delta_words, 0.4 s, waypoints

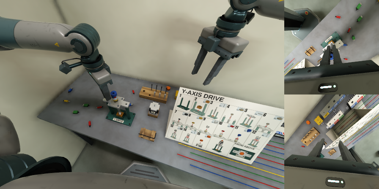R 244 290 340, 0 100 0, 36 0 -93, 61. L -166 392 314, 0 100 0, -64 0 77, 11. Base. Head 9 50. Camera 1397, 0 77 64, 100 0 0

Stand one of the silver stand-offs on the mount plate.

R right 0 tipaway 0 L right 0 tipaway 0 open 15 B500500500 E500499
